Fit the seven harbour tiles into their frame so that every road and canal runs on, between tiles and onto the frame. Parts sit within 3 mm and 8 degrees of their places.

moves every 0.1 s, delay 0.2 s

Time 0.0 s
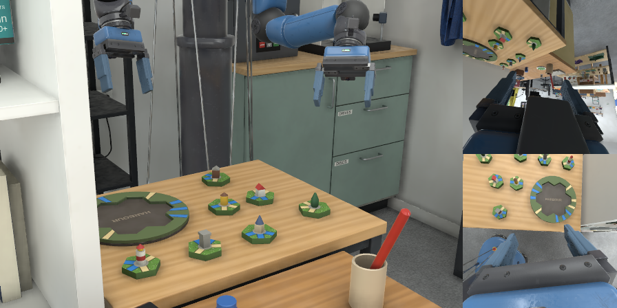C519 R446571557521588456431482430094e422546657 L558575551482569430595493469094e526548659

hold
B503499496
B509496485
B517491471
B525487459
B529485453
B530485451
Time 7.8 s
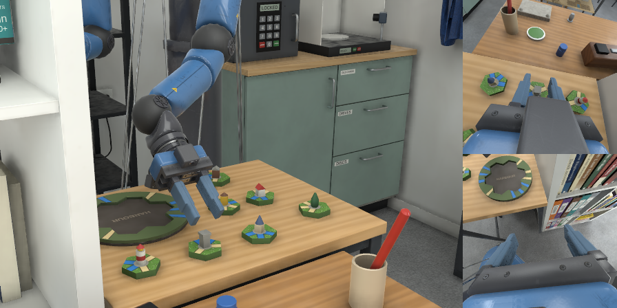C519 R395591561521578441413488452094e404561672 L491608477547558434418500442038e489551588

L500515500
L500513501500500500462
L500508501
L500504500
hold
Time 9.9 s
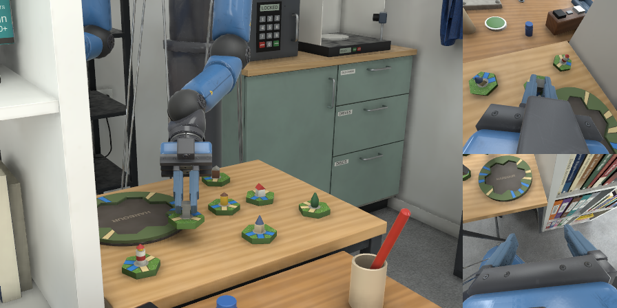C519 R395591561521578441413488452094e404561671 L479609492496558419400500505016e500560615

L487500517500518500500
L487500518500519500500
L487500518500519500500
L488500518500518500500
L488500518500518500500
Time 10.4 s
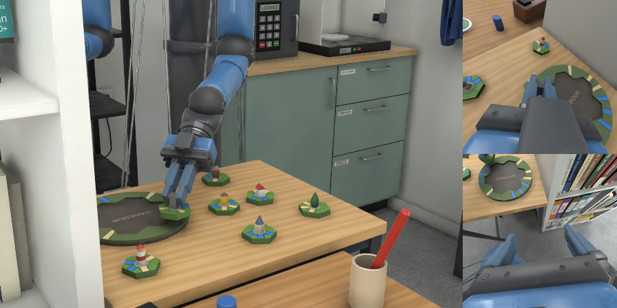C519 R395591561521578441413488452094e404561671 L473609501471558424406500535016e503561624

L488500519499519500500
L488499519499519500500
L488499519500518500500
L489501518500518500500
L490502517500518500500
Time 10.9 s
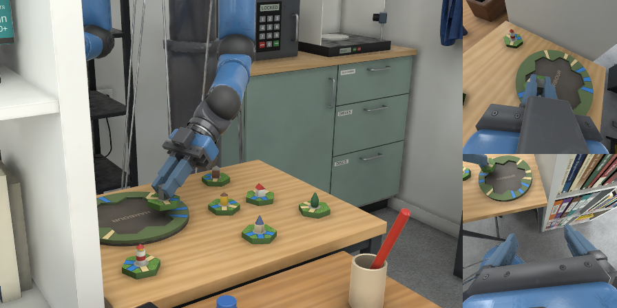C519 R395591561521578441413488452094e404561671 L465609513445558440427500568016e503561627

L493503513500515500500
L495504509500512500500
L497503504
L499503501500502499500
hold
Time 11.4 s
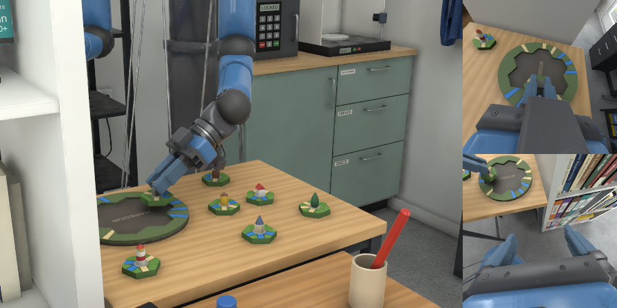C519 R395591561521578441413488452094e404561672 L462610518433558453442500582016e503561624

hold
hold
L500501501
L500503501
L500505501
L500505500
